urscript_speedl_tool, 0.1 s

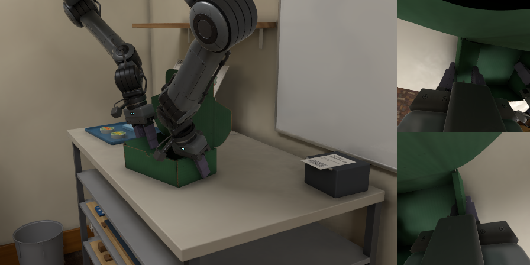R 4 400 1097, 33 88 34, 71 0 -70, 13. L -159 361 1238, 24 97 0, 69 -17 -71, 40. Base. Camera 422, 0 25 97, 100 1 0

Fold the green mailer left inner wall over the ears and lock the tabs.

speedl(in_tool([0.000, 0.000, 0.000, 0.00, 0.00, 0.00]), a=5) # right
rq_move(245) # right
speedl(in_tool([0.009, -0.005, 0.031, 0.29, 0.38, 0.04]), a=5) # left
rq_move(154) # left
set_base([0.000, 0.000, 0.00])
